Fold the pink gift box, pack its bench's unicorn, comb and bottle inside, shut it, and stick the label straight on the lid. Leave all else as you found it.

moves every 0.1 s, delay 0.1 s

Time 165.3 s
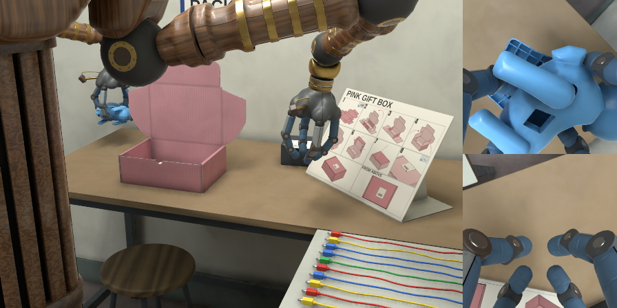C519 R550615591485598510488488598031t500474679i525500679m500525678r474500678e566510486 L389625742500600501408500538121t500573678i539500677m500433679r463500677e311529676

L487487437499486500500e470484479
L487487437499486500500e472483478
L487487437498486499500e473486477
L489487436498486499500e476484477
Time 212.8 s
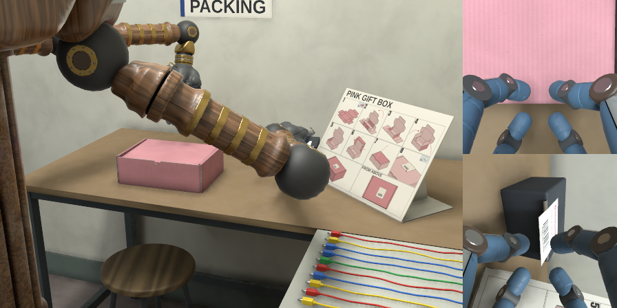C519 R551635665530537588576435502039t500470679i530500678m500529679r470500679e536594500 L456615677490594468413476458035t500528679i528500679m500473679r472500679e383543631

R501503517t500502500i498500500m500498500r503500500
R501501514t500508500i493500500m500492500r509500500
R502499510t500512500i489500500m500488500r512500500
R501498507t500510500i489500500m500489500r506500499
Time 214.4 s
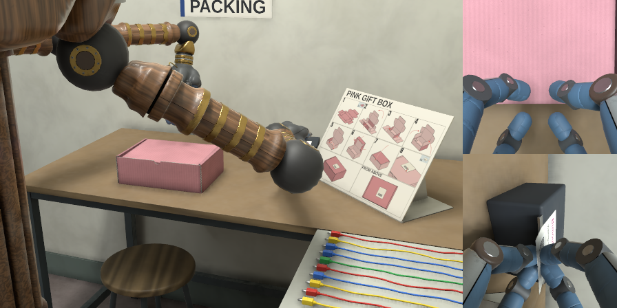C519 R553637675530537588576435502004t500488676i512500676m501512676r489500676e534595510 L456615677490594468413476458035t500528679i528500679m500473679r472500679e383543631

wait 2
R498499497
R497496494e504493499
R495491488e506491494
R492484482e507491487
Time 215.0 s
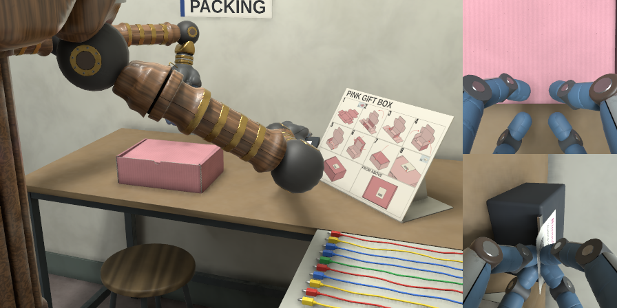C519 R553637675530537588576435502004t500488676i512500676m501511676r489500676e535594509 L456615677490594468413476458035t500528679i528500679m500473679r472500679e383543631

R485473475499500500500t500502500i497500498m500495498r503500499
R473467471498500500500t500503499i495500497m500494497r504500498
R456474476497500501500t500502499i496500497m500495497r503501498e504493487
R443485485496501501500t500503498i494500497m499493496r505501497e499501502
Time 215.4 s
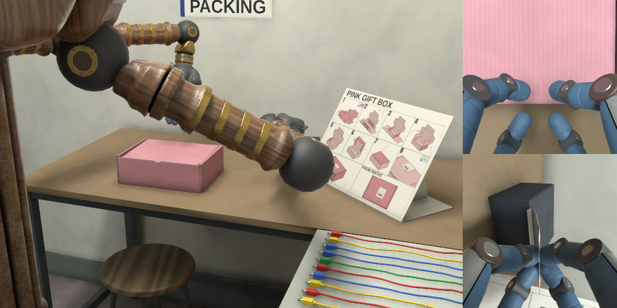C519 R547627664530538587576435502003t500488676i512500676m501511676r489500676e538590499 L456615677490594468413476458035t500528679i528500679m500473679r472500679e383543631

R437491492495502501500t500504497i493500496m499492495r506501496e496507514
R435493493495501501500t500505497i492500495m499491494r507501496e494509520
R435493493495501501500e493510524
R435493492495502501500m500491495e491511529
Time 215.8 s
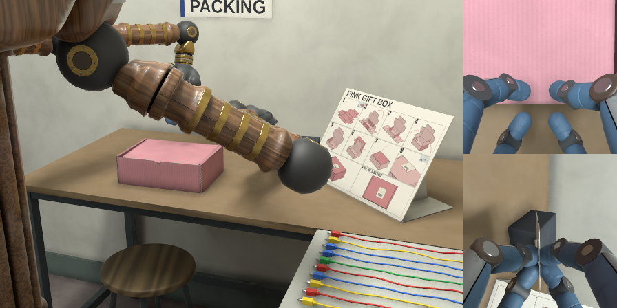C519 R521622658531544584577436505003t500488676i512499675m500511676r489500675e537592502 L456615677490594467413476458035t500528679i528500679m500473679r472500679e383543631

R434493493496502501500e489512534
R434493493496501501500m500492495e487511539
R434493493495501502500e484511543
R435493493495502502500e480511547
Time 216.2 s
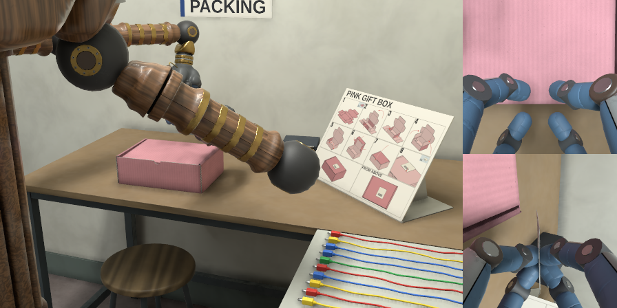C519 R494620654532550580578438508003t500488676i512499675m501511676r489500675e532596514 L456615677490594468413476458035t500528679i528500679m500473679r472500679e384543631

R435494493495502501500e476511550
R435495494495501501500e472511551
R435500499496501501500e467511551
R440506504e465511547
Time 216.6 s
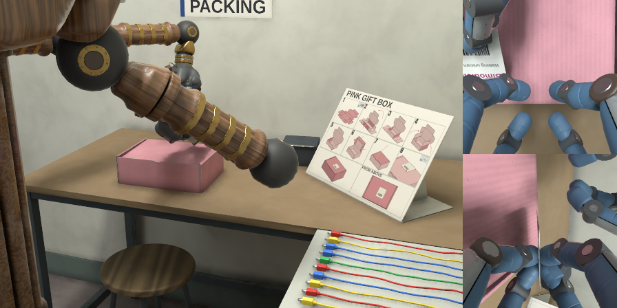C519 R467617651532557576580441511003t500488676i511499675m501511676r489500675e522601534 L456615677490594468413476458035t500528679i528500679m500473679r472500679e384543631

R463506503499501500500t500504498i494500497m500494497r504501498
R487501501t500502499i496500498m500496498r502501499
R499499499m500495498
Rm500495497
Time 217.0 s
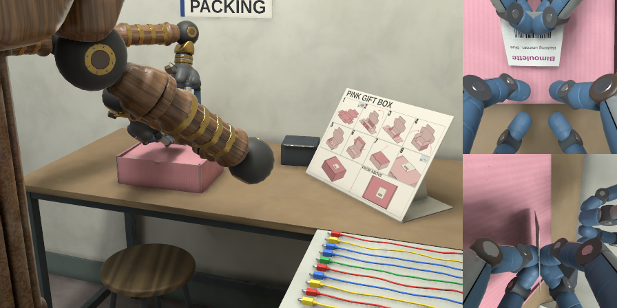C519 R450619652533559574580441511003t500488676i512500676m501511676r489500676e512604547 L456615677490594468413476458035t500528679i528500679m500473679r472500679e384543631

Rr502501499
hold
R498499501
hold
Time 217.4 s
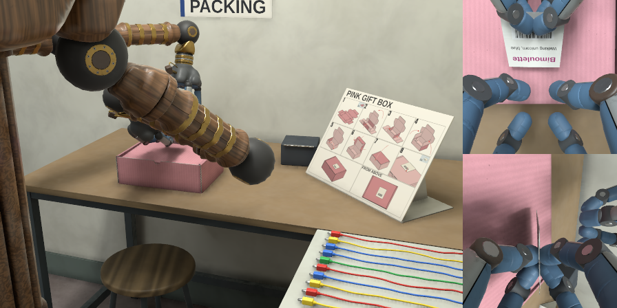C519 R451620651533559574580441511003t500488676i512500676m501511676r488500676e512605547 L456615677490594468413476458035t500528679i528500679m500473679r472500679e384543631

hold
hold
R499503500 L498502495503501499500
R499508501 L498505492507502498500
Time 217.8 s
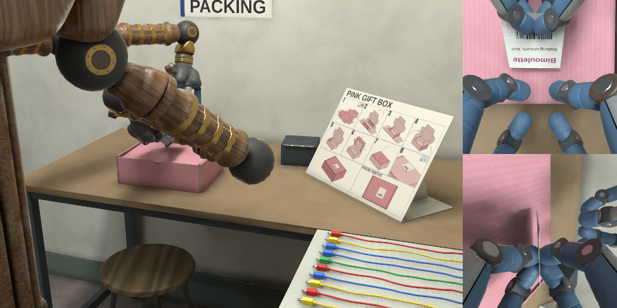C519 R450619652533559574580441511003t500488676i512500676m501511676r488500676e512605547 L456615677490594468413476458035t500528679i528500679m500473679r472500679e384543631

R499510501 L496507491508502497500
R498509500 L497508490509502496500
R498510499e500501498 L499509488510502495500e471501513
R498510497 L499510487511502495500
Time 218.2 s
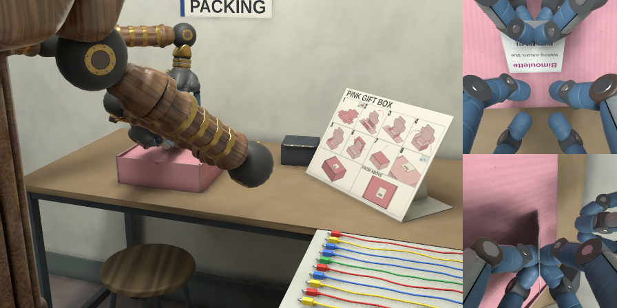C519 R450624652533559574580441511003t500488676i512500676m501511676r488500676e512606545 L456619674492598480411484458035t500528679i528500679m500473679r472500679e369544638

R499508496 L498511487512502495500
R498507495t500503498r501502500 L497514486512501495500
R498505496 L497514486512501495500
R498503498 L498513490508501496500
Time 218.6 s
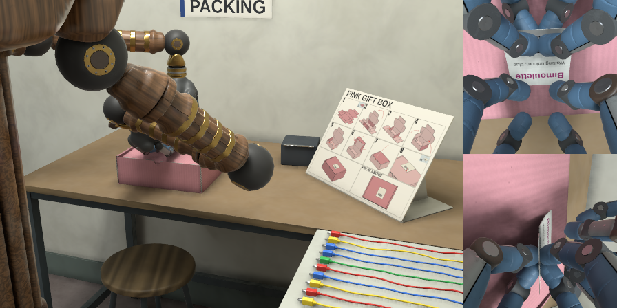C519 R450628651533559574580441511003t500488676i512500676m501511676r488500676e512607543 L456624669498600498409498459035t500528679i528500679m500473679r472500679e357544643

L498512495503500498500
L498511499
L499510499
L499507499500500499500
